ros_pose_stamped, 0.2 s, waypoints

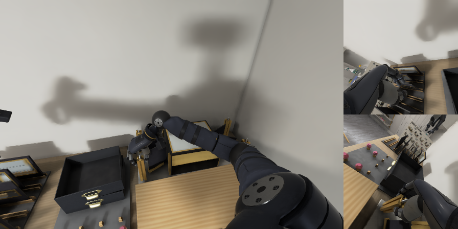R 522 -254 143, 0 -1 -100, 52 86 -1, 23, tips 15 26 124, 23 64 126, 6 64 126, -10 43 56, -22 41 51. L 701 126 310, 5 2 -100, -99 -10 -6, 17, tips 15 -31 125, 24 -63 126, 6 -63 126, -10 -40 66, -22 -39 59. Base. Head -43 35. Camera 114 -60 689, 60 -56 -57, -68 -73 0
right_pose: {position: {x: 0.5224, y: -0.2545, z: 0.1426}, orientation: {x: 0.268, y: 0.963, z: -0.005, w: 0.001}}
right_gripper: {position: 0.0234}
right_thumb: {thumb_x: 0.0152, thumb_y: 0.0257, thumb_z: 0.1242}
right_index: {index_x: 0.0231, index_y: 0.0645, index_z: 0.1256}
right_middle: {middle_x: 0.0062, middle_y: 0.0639, middle_z: 0.1256}
right_ring: {ring_x: -0.0100, ring_y: 0.0430, ring_z: 0.0561}
right_little: {little_x: -0.0218, little_y: 0.0414, little_z: 0.0507}
left_pose: {position: {x: 0.7012, y: 0.1265, z: 0.3097}, orientation: {x: -0.742, y: 0.669, z: -0.014, w: 0.025}}
left_gripper: {position: 0.0171}
left_thumb: {thumb_x: 0.0150, thumb_y: -0.0311, thumb_z: 0.1245}
left_index: {index_x: 0.0241, index_y: -0.0631, index_z: 0.1257}
left_middle: {middle_x: 0.0059, middle_y: -0.0632, middle_z: 0.1259}
left_ring: {ring_x: -0.0099, ring_y: -0.0398, ring_z: 0.0660}
left_little: {little_x: -0.0217, little_y: -0.0386, little_z: 0.0595}
base: {forward: 0.0000, left: 0.0000, turn_left: 0.000}
head: {pan: -0.751, tilt: 0.610}

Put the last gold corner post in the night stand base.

right_pose: {position: {x: 0.5223, y: -0.2548, z: 0.1415}, orientation: {x: 0.268, y: 0.963, z: -0.006, w: 0.001}}
right_gripper: {position: 0.0272}
right_thumb: {thumb_x: 0.0152, thumb_y: 0.0237, thumb_z: 0.1242}
right_index: {index_x: 0.0221, index_y: 0.0675, index_z: 0.1256}
right_middle: {middle_x: 0.0062, middle_y: 0.0669, middle_z: 0.1256}
right_ring: {ring_x: -0.0101, ring_y: 0.0433, ring_z: 0.0560}
right_little: {little_x: -0.0214, little_y: 0.0414, little_z: 0.0507}
left_pose: {position: {x: 0.7016, y: 0.1264, z: 0.3096}, orientation: {x: -0.742, y: 0.669, z: -0.014, w: 0.025}}
left_gripper: {position: 0.0168}
left_index: {index_x: 0.0241, index_y: -0.0632, index_z: 0.1257}
left_middle: {middle_x: 0.0059, middle_y: -0.0636, middle_z: 0.1259}
left_ring: {ring_x: -0.0099, ring_y: -0.0397, ring_z: 0.0659}
left_little: {little_x: -0.0215, little_y: -0.0386, little_z: 0.0596}
